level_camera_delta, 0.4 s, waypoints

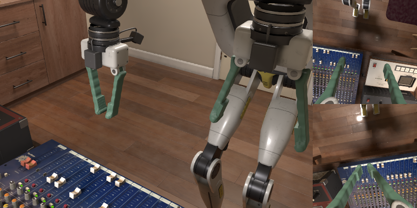R -116 381 626, -4 100 -5, 82 0 -57, 16. L 162 288 420, 0 100 0, 82 0 -57, 124. Camera 569, 0 50 86, 100 0 0

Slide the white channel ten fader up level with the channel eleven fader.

R538575460495500503484 L500500500
